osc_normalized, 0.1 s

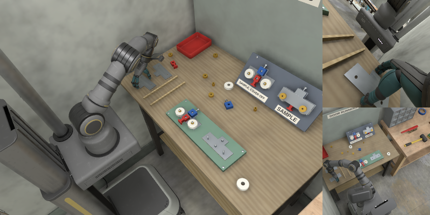R 386 205 12, 0 0 -100, -100 -10 0, 72, tips 12 -3 105, 18 82 106, 4 81 105. Base. Camera 70 -662 891, 25 59 -77, 80 -57 -17

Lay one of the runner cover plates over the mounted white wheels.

[0.000, 0.000, 0.003, 0.000, 0.000, 0.000, -0.56, 0.000, 0.006, 0.000, 0.002, -0.008, 0.000, 0.000, -0.007, 0.000, 0.000, 0.000, 0.000]
